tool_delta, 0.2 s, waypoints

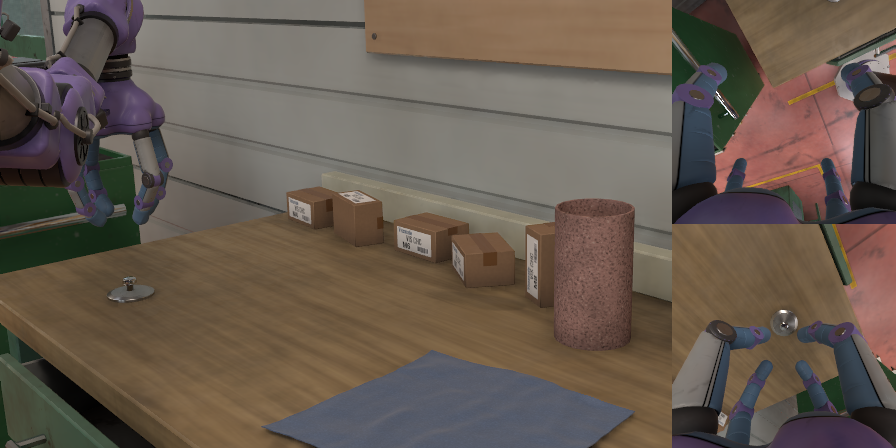R -315 323 1362, -1 100 0, -73 0 69, 60, tips 0 -40 179, 39 0 179, 0 40 179, -39 0 179. L -577 220 1436, 0 100 0, 82 0 -57, 195, tips 0 110 179, 110 0 179, 0 -110 179, -110 0 179. Camera 452, -1 26 97, 100 5 0

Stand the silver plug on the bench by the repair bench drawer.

done
